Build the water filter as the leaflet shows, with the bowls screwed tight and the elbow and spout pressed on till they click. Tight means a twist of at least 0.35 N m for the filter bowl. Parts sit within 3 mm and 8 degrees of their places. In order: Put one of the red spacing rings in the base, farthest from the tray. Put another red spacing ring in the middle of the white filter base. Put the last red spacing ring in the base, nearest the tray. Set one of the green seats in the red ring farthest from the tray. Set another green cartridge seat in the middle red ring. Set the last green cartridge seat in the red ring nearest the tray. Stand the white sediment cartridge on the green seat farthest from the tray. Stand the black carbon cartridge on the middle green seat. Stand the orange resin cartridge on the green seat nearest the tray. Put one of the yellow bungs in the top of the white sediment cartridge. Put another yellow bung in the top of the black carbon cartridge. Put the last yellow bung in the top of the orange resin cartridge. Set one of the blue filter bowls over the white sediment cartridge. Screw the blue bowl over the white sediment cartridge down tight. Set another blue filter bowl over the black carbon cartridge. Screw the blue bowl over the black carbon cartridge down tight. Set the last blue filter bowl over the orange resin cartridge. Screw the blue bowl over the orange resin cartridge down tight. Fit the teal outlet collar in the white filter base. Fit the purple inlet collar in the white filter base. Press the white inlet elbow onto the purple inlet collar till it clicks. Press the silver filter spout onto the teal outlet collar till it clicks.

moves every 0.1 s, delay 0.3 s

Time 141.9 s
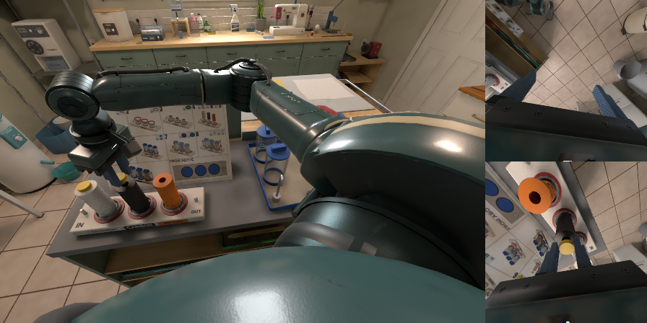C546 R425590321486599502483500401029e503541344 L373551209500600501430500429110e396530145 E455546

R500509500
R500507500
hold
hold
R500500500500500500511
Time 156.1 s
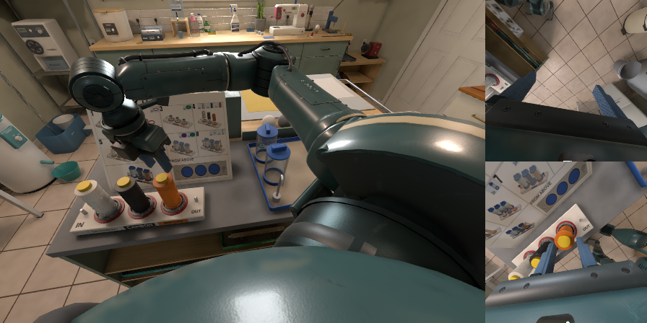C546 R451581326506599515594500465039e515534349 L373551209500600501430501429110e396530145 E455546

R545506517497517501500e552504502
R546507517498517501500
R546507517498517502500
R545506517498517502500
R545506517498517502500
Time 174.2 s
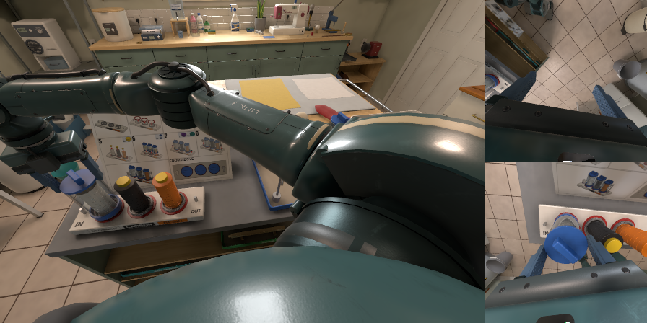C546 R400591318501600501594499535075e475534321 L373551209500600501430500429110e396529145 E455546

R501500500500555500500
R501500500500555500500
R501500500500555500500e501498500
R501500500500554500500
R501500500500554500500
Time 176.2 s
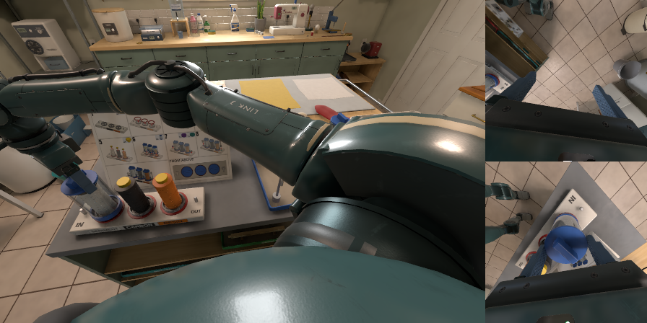C546 R400592318501600500418501557075e475533321 L373551209500600501430500429110e396530145 E455546

hold
R500500499500500500500
hold
hold
R500500499500500500510
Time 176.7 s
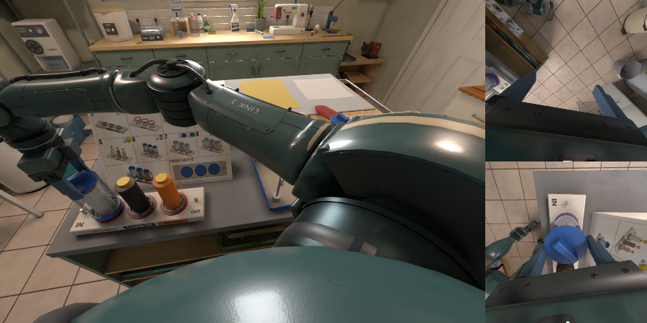C546 R400592318500600500463500593075e476533321 L373551209500600501430500429110e396530145 E455546

R500500499500500500509
hold
hold
R500500501500488500500e499496499
R500500501500468500500
R500500500500454500500
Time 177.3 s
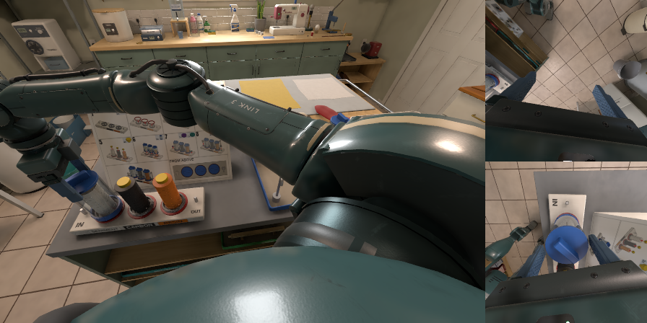C546 R400592318500600500463500593084e475533321 L373551209500600501430501429110e396530145 E455546

R500500500500450500500
R500500500501449500500
R500500500501449500500e499499499
R500500500500449500500
R500500500500449500500
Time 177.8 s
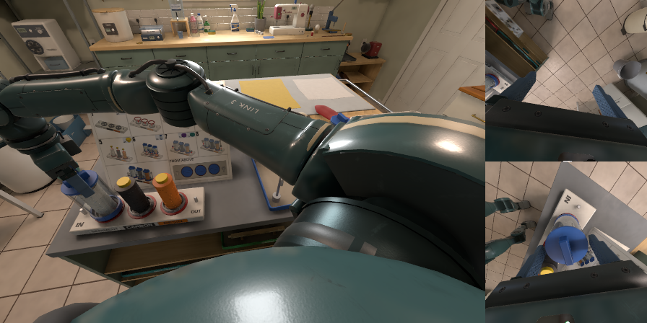C546 R400592318501600500417501556084e475533321 L373551209500600501430500429110e396530145 E455546

R500500501500449500500
R500500500500450500500e501499500
R500500500500449500500
R500500500501449500500
R500501500500449500500
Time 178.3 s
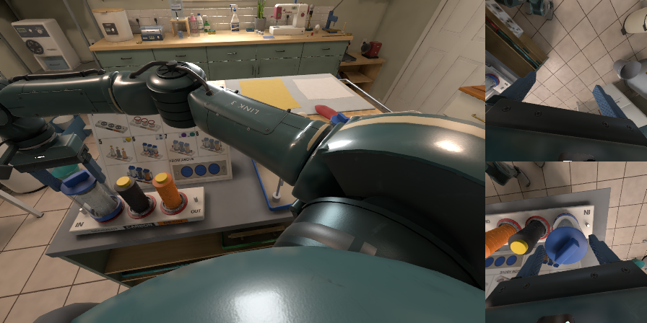C546 R400592318501600500407501464084e475534321 L373551209500600501430500429110e396530145 E455546

R500500500500449500500e501498500
R500500500500449500500
R500499500501449500500
R500500500501449500500
R500500500500449500500
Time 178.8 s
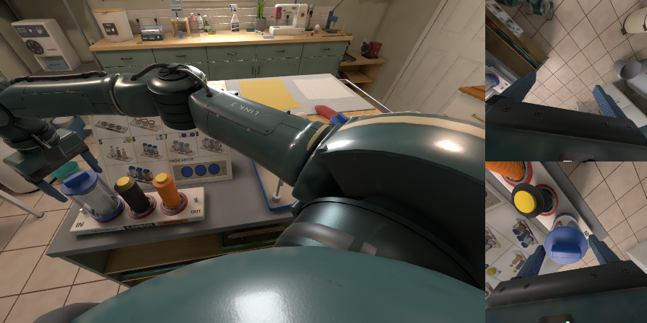C546 R400592318501600500475500403084e475534321 L373551209500600501430500429110e396530145 E455546

R500500500500449500500e500499500
R500500500500449500500
R500500500501449500500
R500500500501449500500
R500500500500449500500e500498500
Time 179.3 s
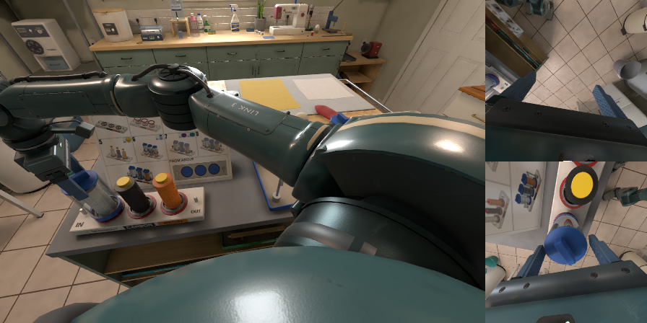C546 R400592318501600500565500424084e475535321 L373551209500600501430500429110e396530145 E455546

R500500500500450500500
R500500500500449500500
R500500500500449500500
R500500500500449500500
R500500500500449500500e501497500
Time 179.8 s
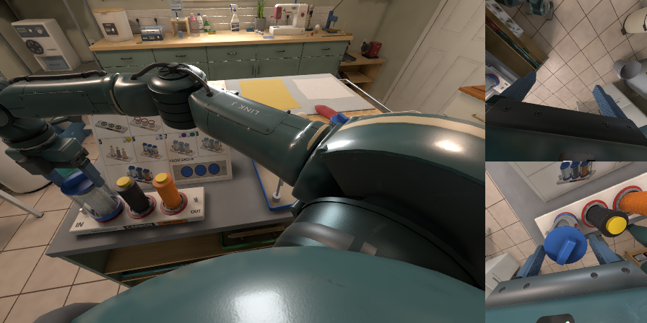C546 R400592318500600501600500509084e475534321 L373551209500600501430500429110e396530145 E455546

R500500500500450500500
R500500500500449501500
R500500500500460501500
R500500500500481500500
hold
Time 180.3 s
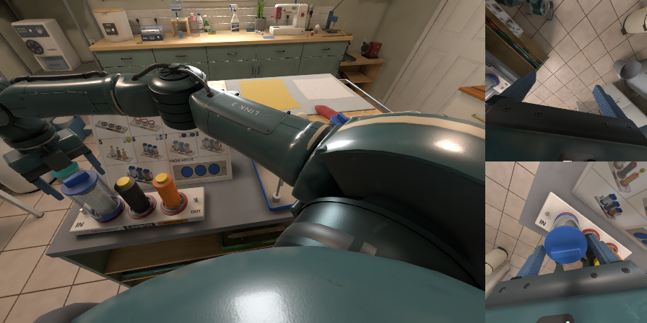C546 R400592318501600500550500587084e475535321 L373551209500600501430500429110e396530145 E455546

hold
hold
R500500500500500500495
hold
R500500500500500500495
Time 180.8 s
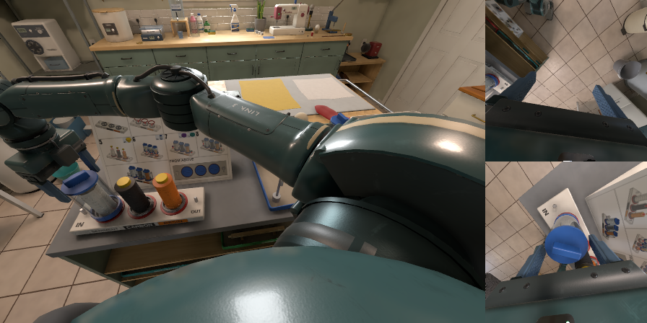C546 R400592318500600500516500599084e475536322 L373551209500600501430500429110e396530145 E455546

R500500500500500500495
R500500500500500500495
hold
hold
R500500500500500500495
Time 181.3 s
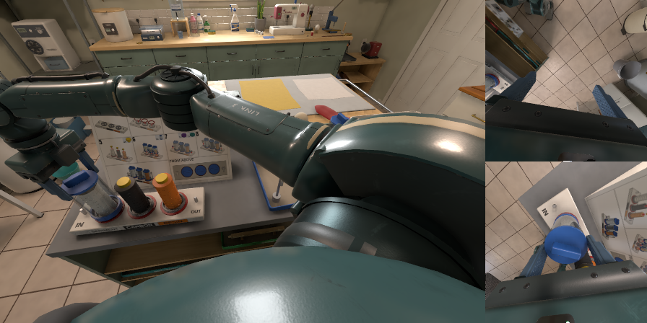C546 R400592318500600500516500599075e475536322 L373551209500600501430500429110e396530145 E455546

R500500500500511500500
R500500500500532500500
R500500500500546500500e500497500
R500500500500550500500
R500500500500551500500
R500500500500552500500
R500500500500551500500e499498499
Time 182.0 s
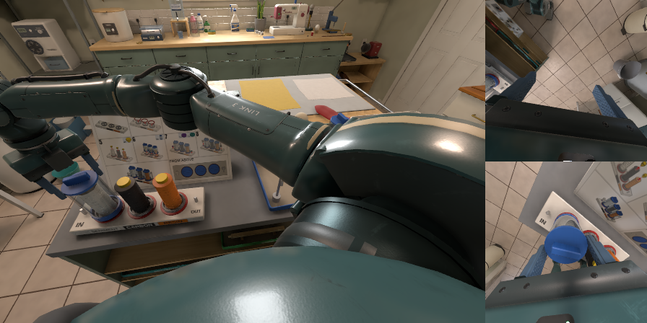C546 R400592318500600500561500579075e476535322 L373551209500600501430500429110e396530145 E455546

R500500500499551500500
R500500500499551500500
R501500500500551500500
R501500500500551500500e500496500
R501500500499551500500
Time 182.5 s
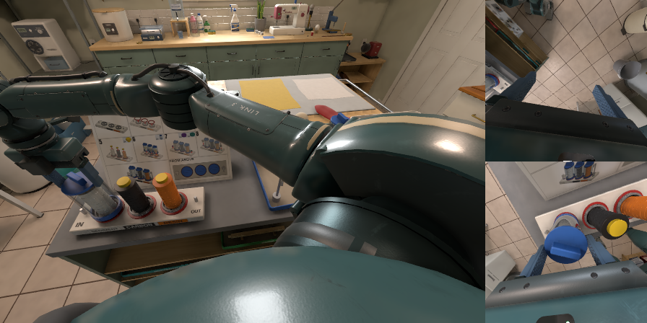C546 R400592318500600501600500495075e475535321 L373551209500600501430501429110e396530145 E455546

R501500500499551500500
R501500500499551500500
R501500500500551500500
R501500500499551500500e499497500
R501500500499551500500
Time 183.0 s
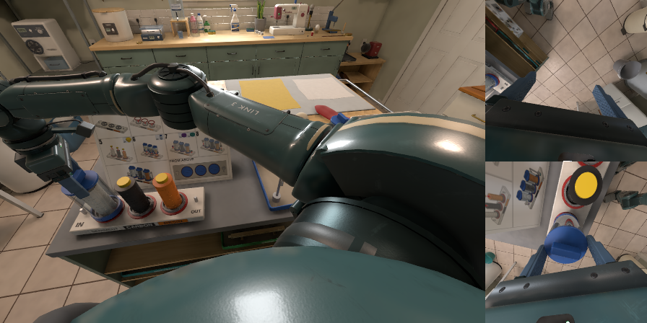C546 R400592318500600501546500411075e475535321 L373551209500600501430500429110e396530145 E455546

R501500500499551500500
R501500500499551500500
R501500499499551500500e500498500
R501500499499551500500
R501500499499551500500
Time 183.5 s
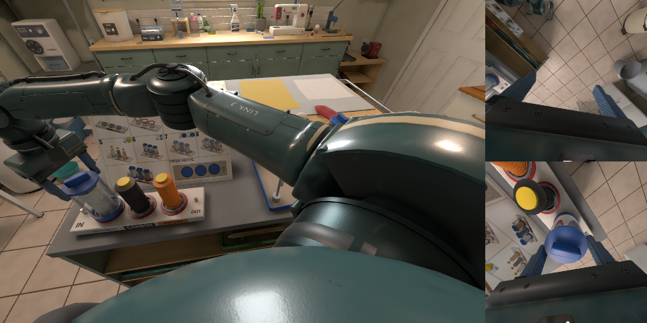C546 R400593318501600501454501411075e475535321 L373552209500600501430501429110e396530145 E455546

R501500499499551501500
R501500499499551501500e501497502
R501500499499551501500
R500500499499551501500
R500500499499551501500
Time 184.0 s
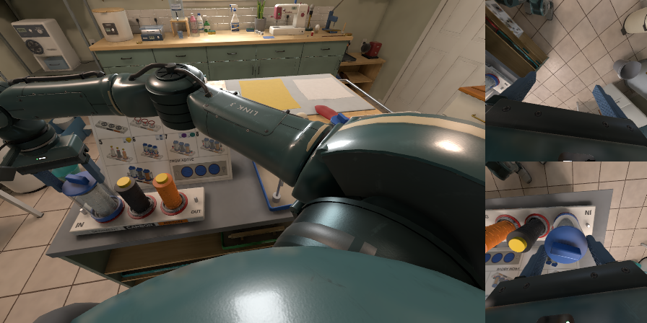C546 R400593318501600501403502478075e475534321 L373551209500600501430501429110e396530145 E455546

R500500499499551501500
R500500499500551501500e502496502
R500500499500551501500
R500500499500540501500
R500500499500519501500
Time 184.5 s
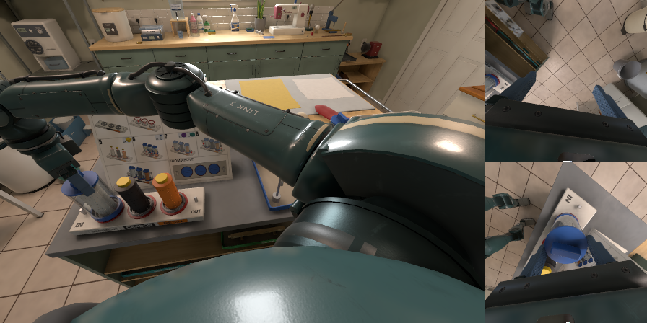C546 R400593318501600500426501567075e475534321 L373551209500600501430500429110e396530145 E455546

hold
hold
R500500499500500500510
R500500499500500500509
hold
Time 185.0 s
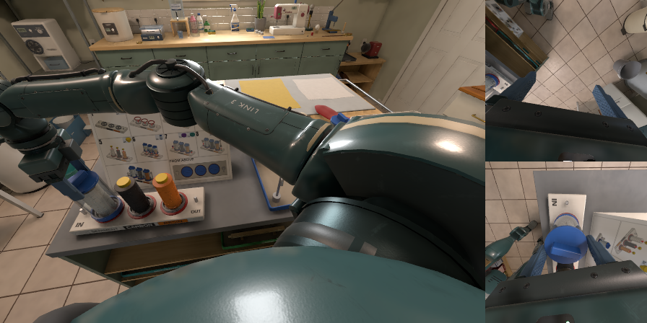C546 R400593318500600500463501593075e475533321 L373551209500600501430500429110e396530145 E455546

hold
R500500501501496500500
R500500501501478500500
R500500500500458500500
R500500500500449500500e500501500
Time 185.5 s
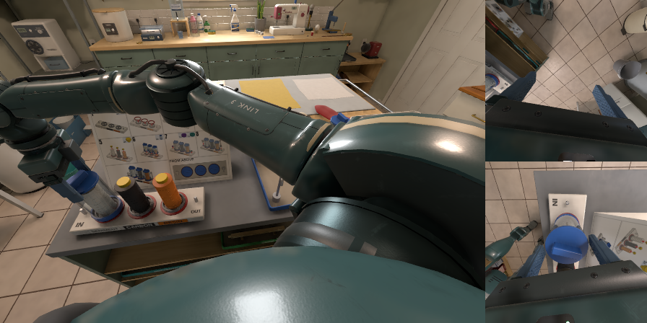C546 R400593318500600500462501593084e475533321 L373551209500600501430500429110e396530145 E455546

R500500500500447500500
R500500500500447500500
R500501500500447500500e499499499
R500500500500447500500
R500499500500446500500
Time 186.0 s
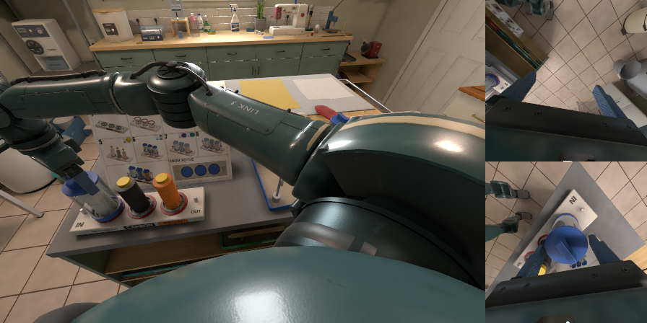C546 R400593318501600500407501536084e475534321 L373551209500600501430500429110e396530145 E455546

R500500500500447500500
R500500500500447500500e499500499
R500500500501447501500
R500500500501447501500
R500500501500448500500
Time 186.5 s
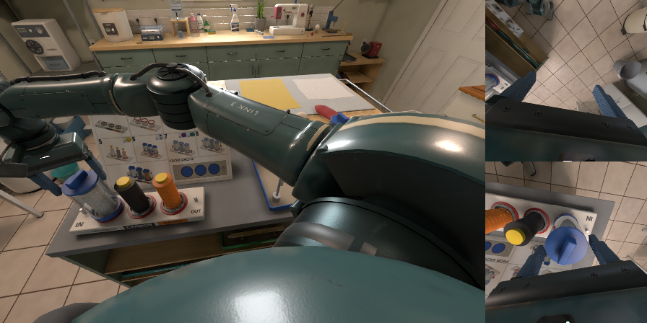C546 R400592318501600500425501433084e475534321 L373551209500600501430500429110e396530145 E455546

R500500500500447499500e499500498
R500500500501447500500
R500500500501447500500
R500500500500447500500e501499500
R500500499500447500500
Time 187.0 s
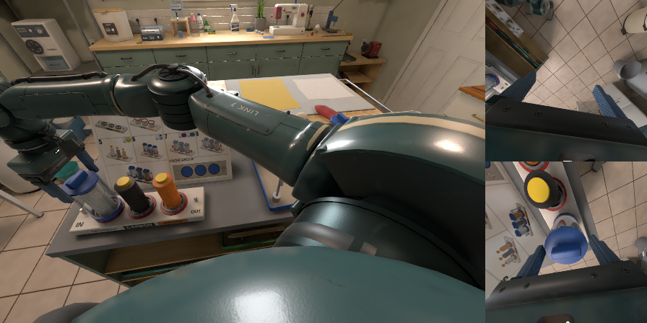C546 R400593318501600500515500401084e475535321 L373551209500600501430501429110e396530145 E455546

R500500500500447500500
R500500500500447500500
R500500500501447500500e500498500
R500500500501447500500
R500500500500448500500
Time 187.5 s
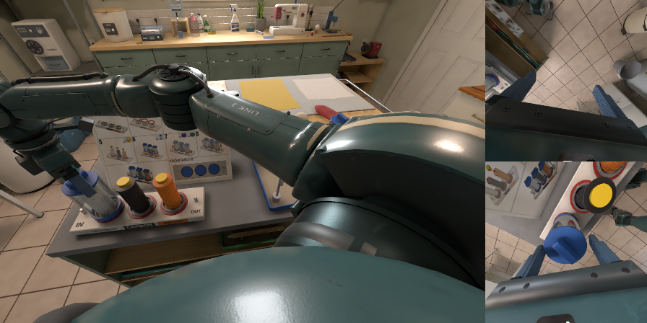C546 R400593318501600500587500450084e475535321 L373551209500600501430500429110e396530145 E455546

R500500500500447500500
R500500500500447500500e500498500
R500500500500447500500
R499500500500447500500
R500500500500451500500
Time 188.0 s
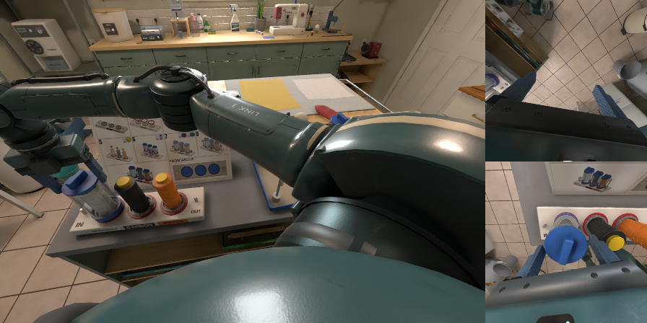C546 R400593318500600500589500546084e475536321 L373551209500600501430500429110e396530145 E455546

R500500500500470501500
R500500501500489501500
R500500500500498500500
hold
R500500500500500500495
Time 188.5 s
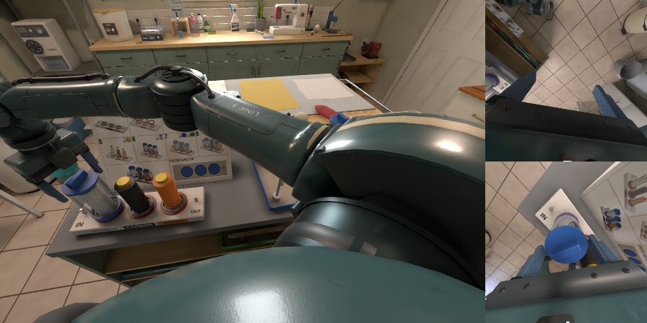C546 R400592318500600500532500595084e476536322 L373551209500600501430500429110e396530145 E455546

R500500500
hold
R500500500500501500495
hold
R500500500500500500495
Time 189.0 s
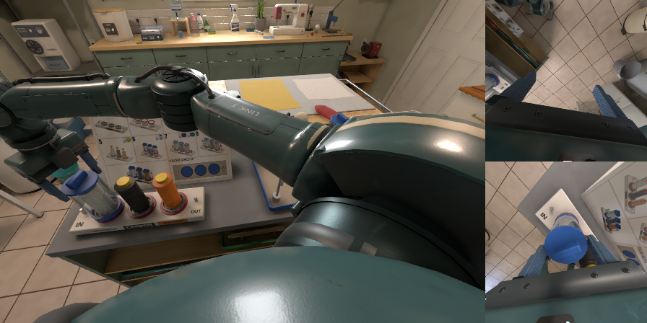C546 R400592318500600500532500595079e476536322 L373551209500600501430500429110e396530145 E455546

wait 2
R500500500500504500500
R500500500500522500500e500497500
R500500500500542500500
R500500500500551500500
R500500500500553500500e499499499
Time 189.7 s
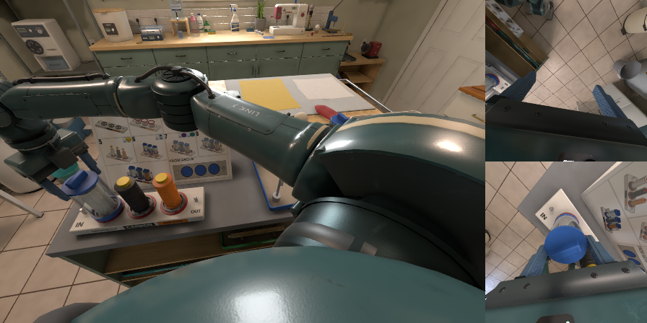C546 R400592318500600500534500594075e476536322 L373551209500600501430500429110e396530145 E455546

R500500500499553500500
R500500500499553500500
R500500500500553500500e499499499
R500500500500553500500
R501501500499553500500
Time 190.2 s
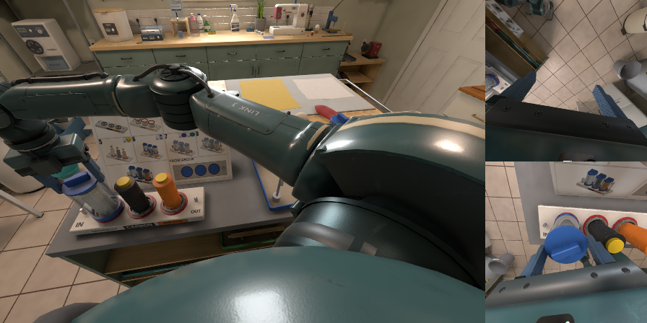C546 R400592318500600501595500532075e476535322 L373551209500600501430501429110e396530145 E455546

R501501500499553500500e499498500
R501501500500553500500
R501501500500553499500
R501501500499553499500
R501501500499553500500e499499500
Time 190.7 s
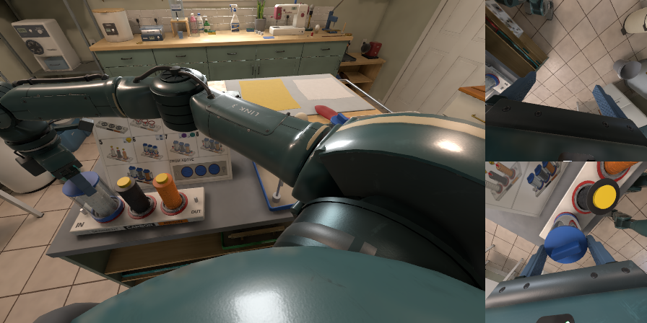C546 R400593318500600500578500438075e475535321 L373551209500600501430501429110e396530145 E455546

R501501500499554500500
R501501500499554500500
R501501500499553500500e500497500
R501501499498553500500
R501501499498553500500
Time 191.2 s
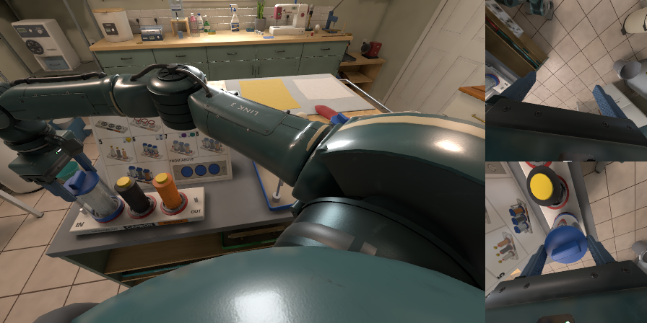C546 R400593318500600501491501400075e475535321 L373551209500600501430501429110e396530145 E455546

R501501499498553501500
R501501499499553501500
R501501499499551501500e503498503
R500501499499540501500
R500501499499529501500
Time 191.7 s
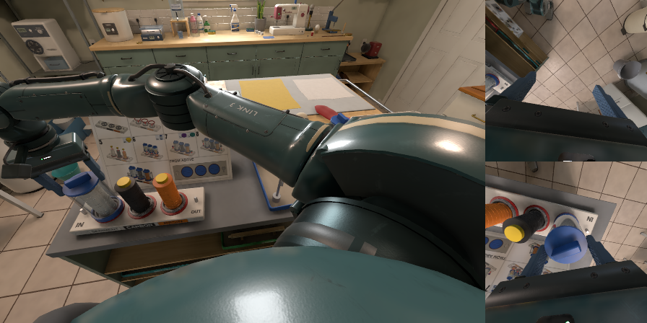C546 R400593318502600501407502463075e475535321 L373551209500600501430501429110e396530145 E455546

R500501499500524501500
R501500500500525500500
R501500501500526500500
R501500501499524500500
R501500501500515500500
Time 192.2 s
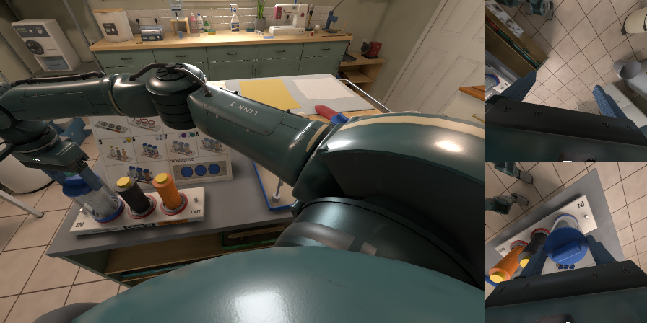C546 R400593317501600500402501518076e475534321 L373551209500600501430500429110e396530145 E455546

hold
hold
R501500501500504500510
R501500501500504500509
hold
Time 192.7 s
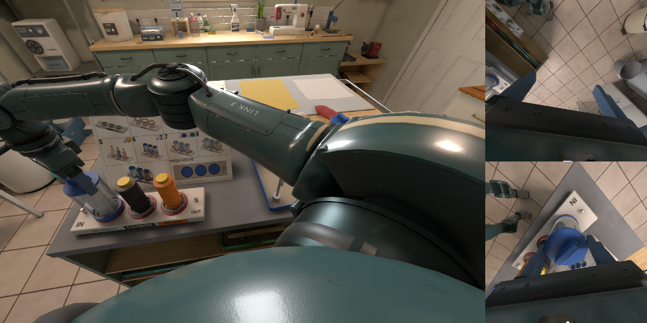C546 R400593317500600500410500544075e475534321 L373551209500600501430501429110e396530145 E455546

hold
R500499500
R500496500
R500491500
R500482500
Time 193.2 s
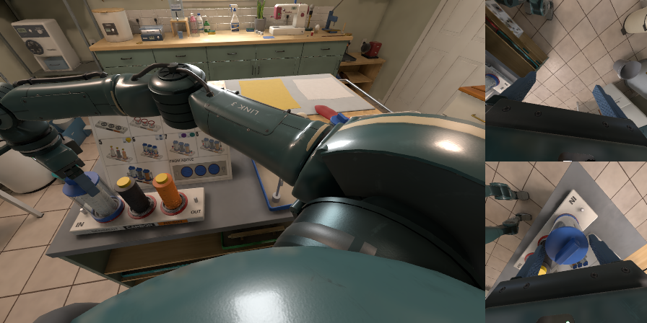C546 R400594318500600500412500547084e475534321 L373551209500600501430500429110e396530145 E455546

R501472500e502483499
R505460501500499500500e503476501
R512455504500498500495e511476508
R527467511499497500500e525481524
R542484517499497500500e539488537
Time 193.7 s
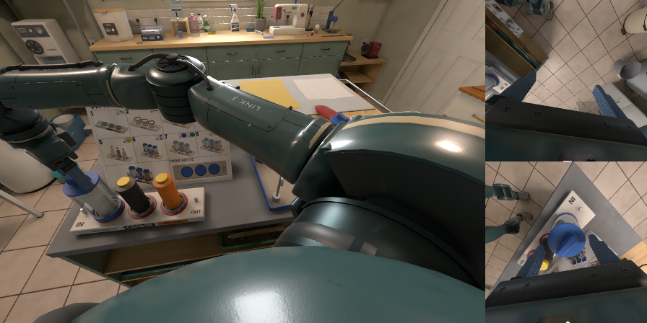C546 R400586318500600500412500548084e476530321 L373551209500600501430500429110e396530145 E455546

R549497521500496499495e546494538
R551503521500496499500
R551506521500496499495
R551506521500495500500
R551506521499495499495
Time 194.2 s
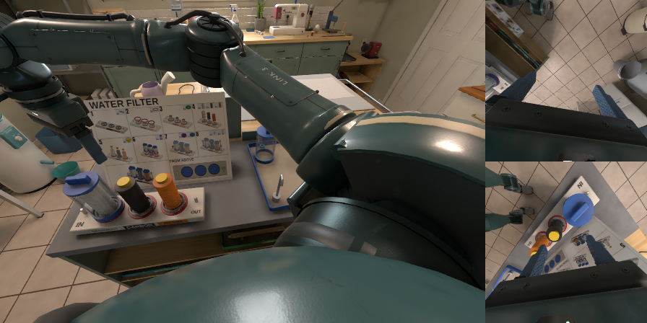C546 R416572325500600500410500543074e491521335 L373551209500600501430501429110e396530145 E455546

R551506521499496499500
R551506521500496499495e552504513
R552506521500495499500e552503509
R551505521499495499495
R551506521499496500500
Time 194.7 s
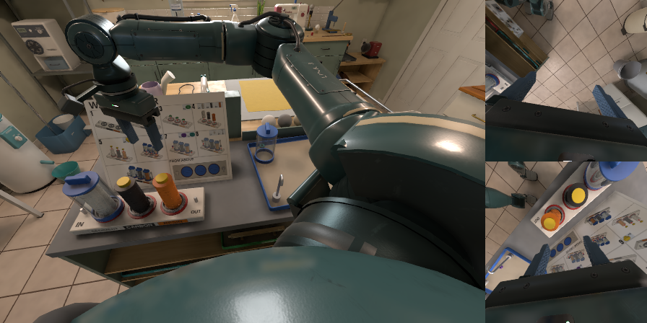C546 R447574337500600500406500535060e524524350 L373551209500600501430501429110e396530145 E455546

R550506521500496500495
R550505521500496499500
R550505521500495499495
R550505520500495500500
R551505521500496500495
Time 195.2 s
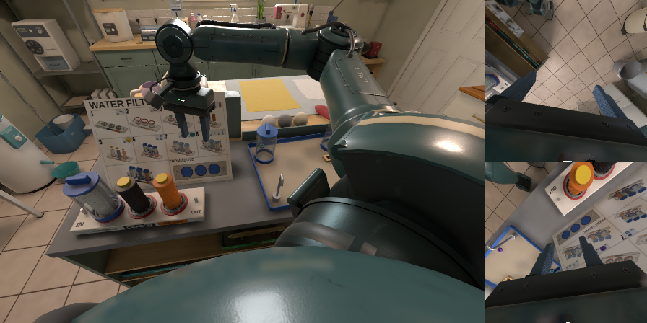C546 R474577349500600500404500526049e552529350 L373551209500600501430501429110e396530145 E455546

R550505521500496500500
R549505521500496500495
R550505521501496499500
R551505521501495499496
R550505521500495500500
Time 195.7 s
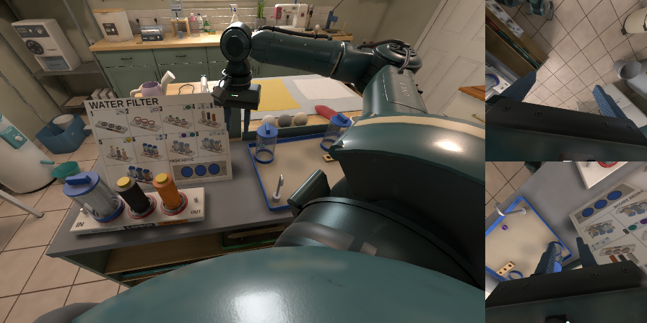C546 R501580360499600499402499518035e576534341 L373551209500600501430501429110e396530145 E455546

R550505521500496500500
R550505521500496500500
R550505521500496500500e519507480
R549504521501496500500e515508483
R549504521501495499500e512507486 Le499501501
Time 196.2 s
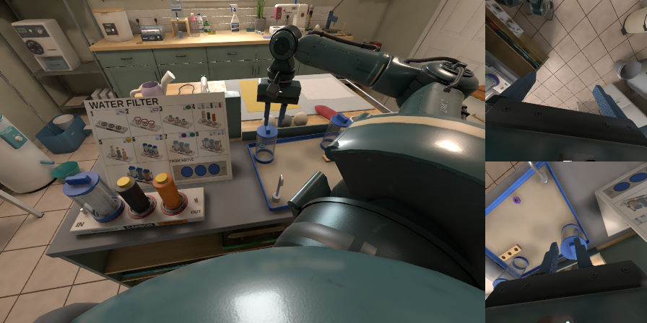C546 R526582371500600500401500511030e590538332 L373551209500600501430501429110e396530145 E455546

R551505521500495499500e509505487
R550505521500496500500
R550505521501496500500
R550506521501495499500
R550505521501495499500
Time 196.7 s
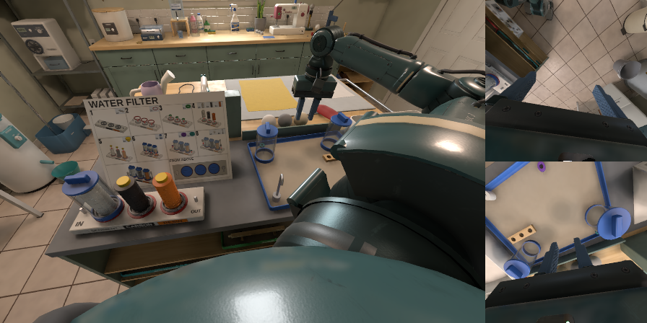C546 R554584383500600499400500502030e598541323 L373551209500600501430500429110e396530145 E455546

R550504521501496499500
R549504521501496499500
R540504518501496500500
R529503513501497500500
R515501507
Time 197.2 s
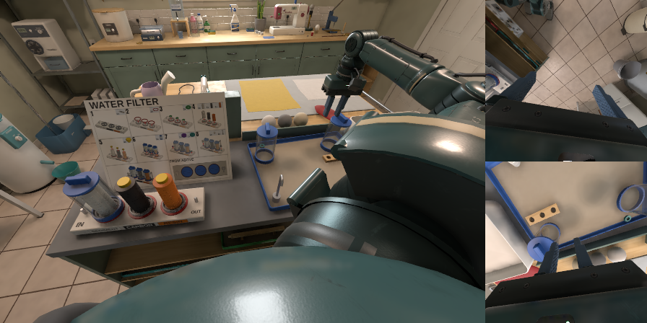C546 R581587394500600499400500494030e599541321 L373551209500600501430501429110e396530145 E455546

R504500503
R500500501500500499500
hold
R499501500500499500500
R499504501500494499500
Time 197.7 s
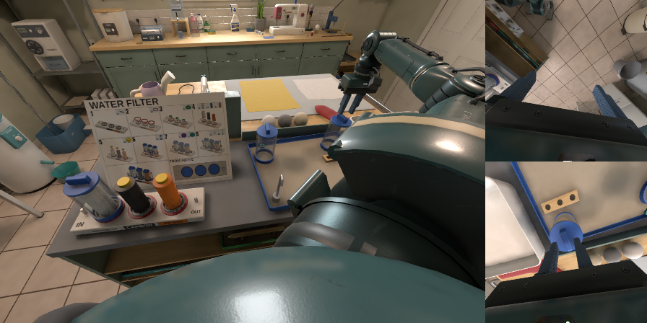C546 R595588400500600500401499490030e596540325 L373551209500600501430501429110e396530145 E455546

R500509501500490498500
R500515501500493499500
R500518500
R500513500
R500507500500500500500
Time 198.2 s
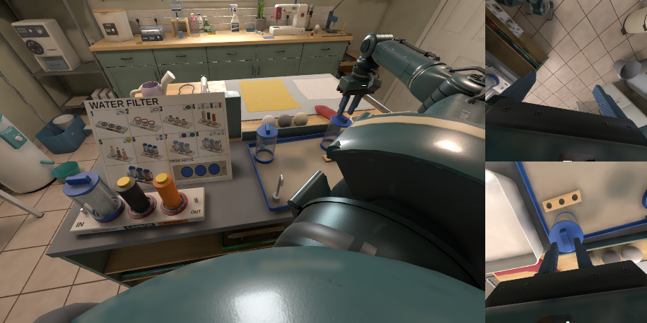C546 R594590400501600499402501482030e596539325 L373551209500600501430500429110e396530145 E455546

hold
hold
R500500500500500500470
hold
hold
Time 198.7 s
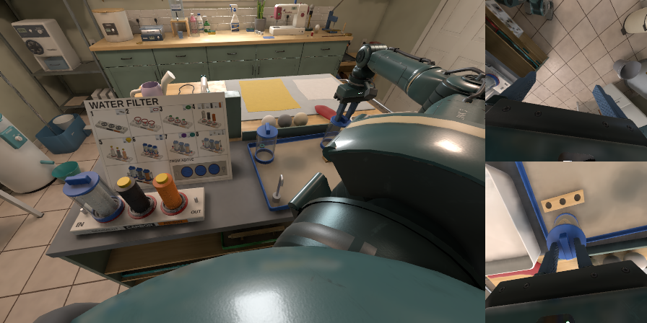C546 R594596400502600499402501480030e596539325 L373551209500600501430500429110e396530145 E455546

hold
hold
hold
hold
hold
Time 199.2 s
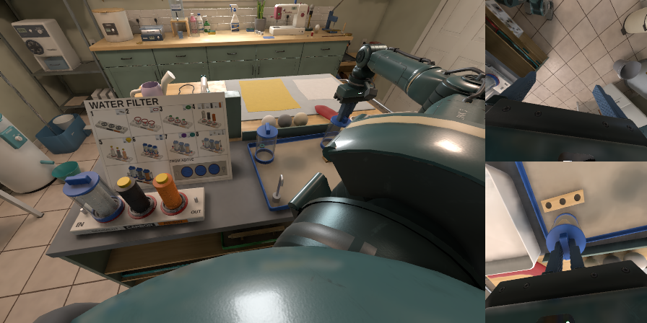C546 R594596400502600499402501480013e596539325 L373551209500600501430500429110e396530145 E455546

R499487499500499500500
R497474498
R490462494500497500500e501502497
R483457488500495500500e503504496
R474461482500492500500
R466469477500489500500
R460478474499488501500
